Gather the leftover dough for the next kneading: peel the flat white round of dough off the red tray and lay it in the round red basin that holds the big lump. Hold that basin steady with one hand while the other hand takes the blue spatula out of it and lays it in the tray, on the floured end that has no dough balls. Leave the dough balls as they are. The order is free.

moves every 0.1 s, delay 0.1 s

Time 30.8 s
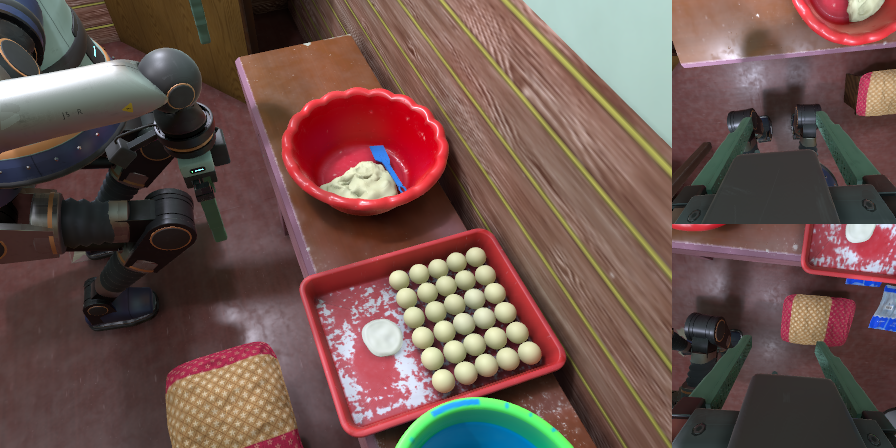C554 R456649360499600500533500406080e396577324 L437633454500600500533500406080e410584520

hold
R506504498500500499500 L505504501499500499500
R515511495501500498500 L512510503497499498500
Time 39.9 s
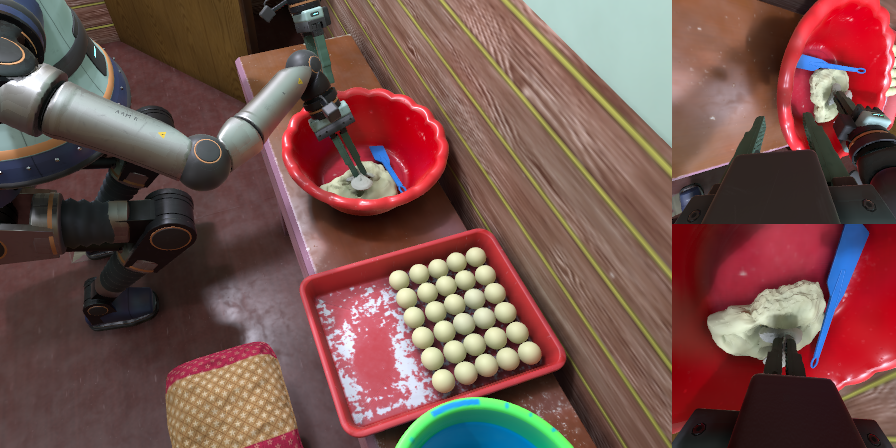C554 R511697421545581462588467535004e448644382 L492676469525585454541447425046e412622526

L507516491
L508521489500500500496
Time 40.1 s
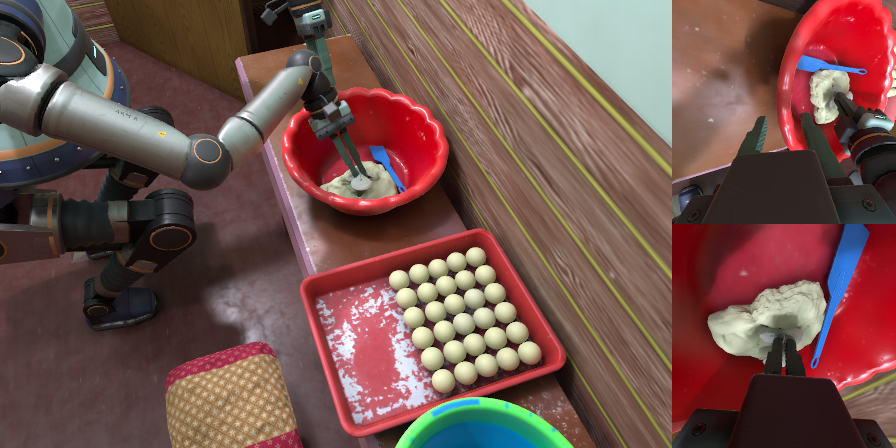C554 R511697421545581462588468535004e448644382 L493678468525585454541447425042e412623525

R500497500 L507522489
R500490500 L506520489500500500496
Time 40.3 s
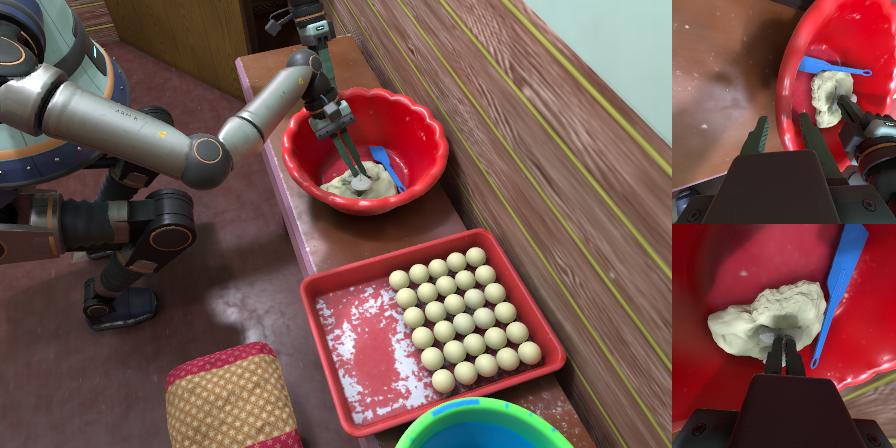C554 R510696422544581462588468535004e448644382 L495684465525585454541447425038e414626518

R502483500 L505516491
R511481500 L503509495500500500496
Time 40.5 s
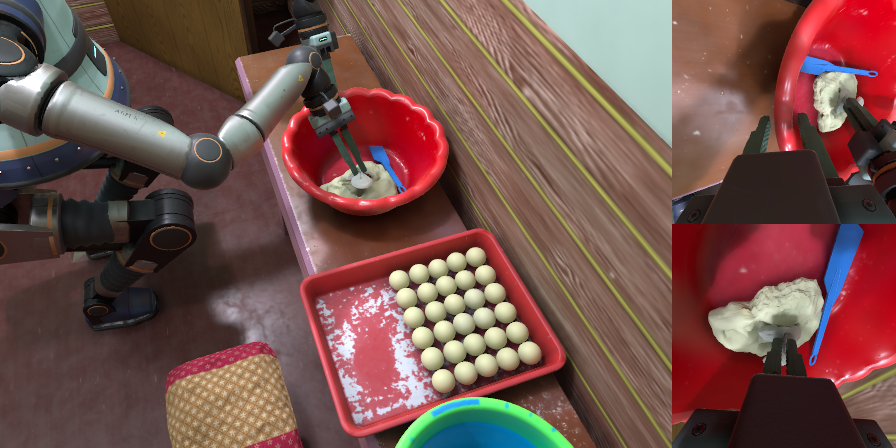C554 R511693422545581462588468535014e449643382 L496688463525585453541447425034e414628514

R522483500
R530492500501499500500 L500500500500500499496
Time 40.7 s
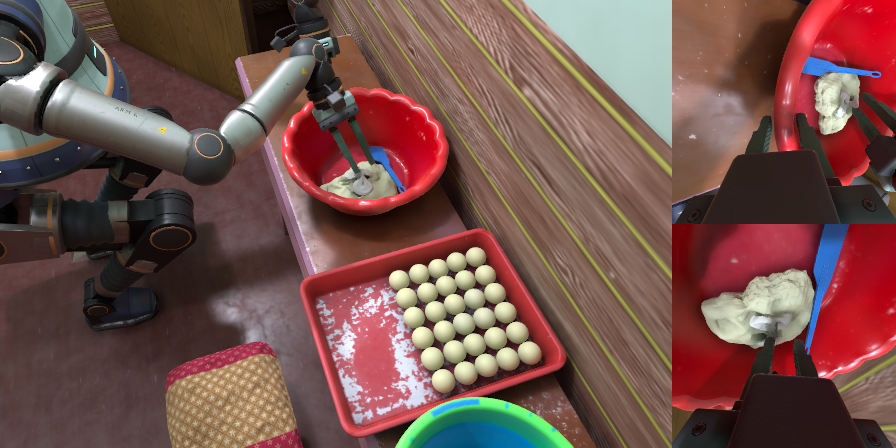C554 R514690422544581462588468535028e450642383 L497688462525585453541447425030e414628513

R533502500
R527506500 L500500501501500500496
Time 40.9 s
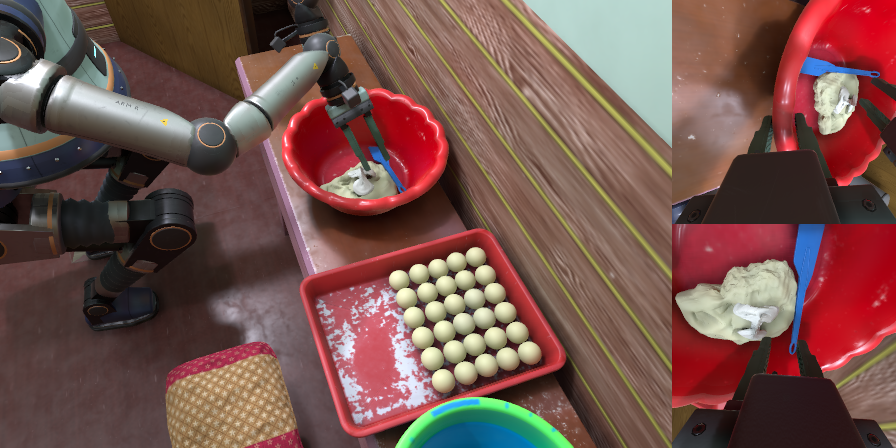C554 R521689421544581463588468535032e451639386 L497688462525585453540447425027e414628513

R518504501
R509503500 L500501502500500500496
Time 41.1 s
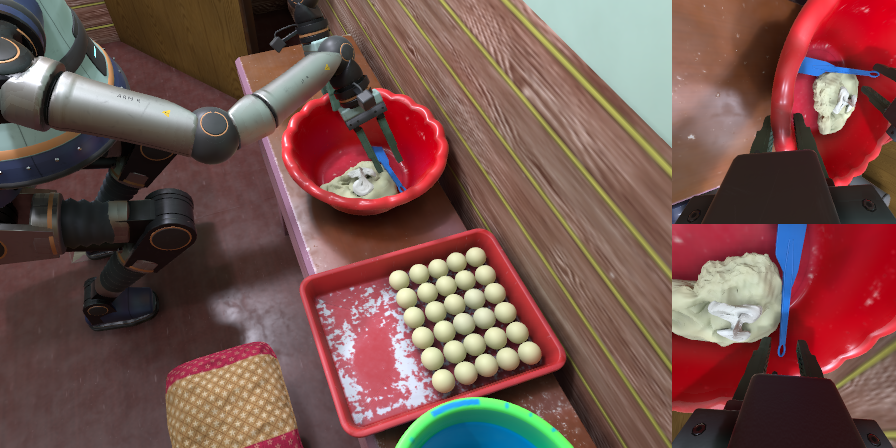C554 R526690422544582463588468535032e452638390 L497688462525585454540447425023e414628513

R503501500
L500501501500500500496
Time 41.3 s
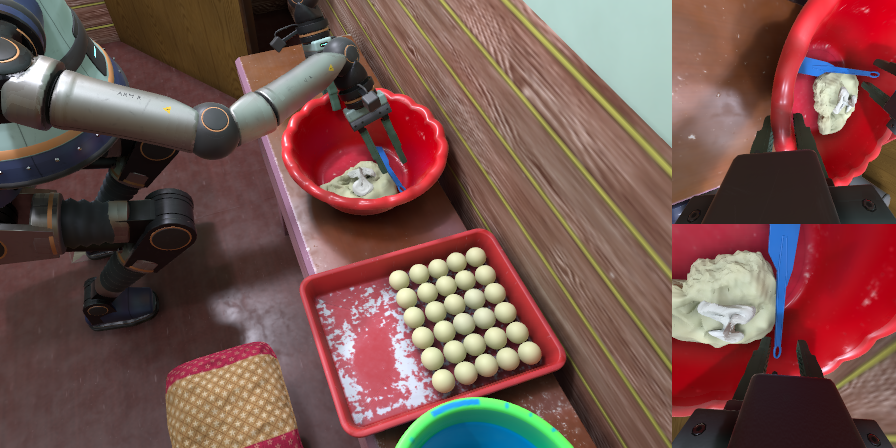C554 R527690422545581463588468535032e452637392 L497688462525585453540447425023e414628513

hold
R500501500
R499506501
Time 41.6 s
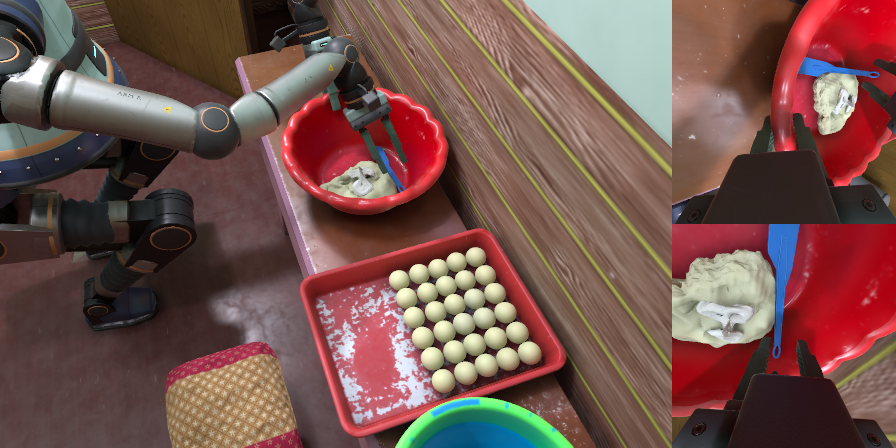C554 R527690422545581463588468535032e452637392 L497688462525585453540447425023e414628513

R498512502499500500500 L500501500500500500505
R500516500
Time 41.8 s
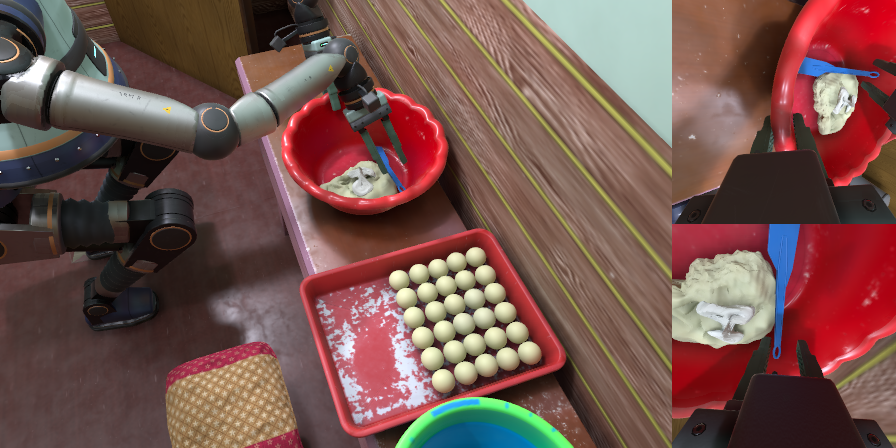C554 R527692422545581463588468535032e451638393 L497688462525585453540447425022e414628513

R502516497
R503513497500499499500
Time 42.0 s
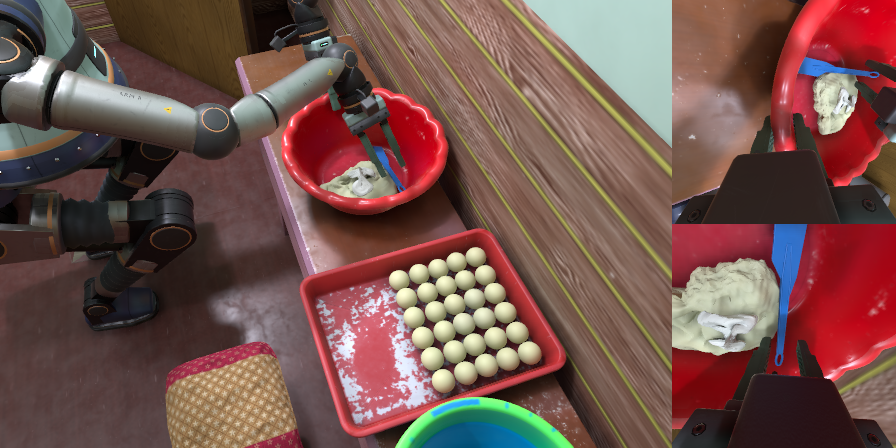C554 R527696422545581462588468535032e451639394 L497688462525585453540447425022e414628513

R504509497500499499476
R503506497
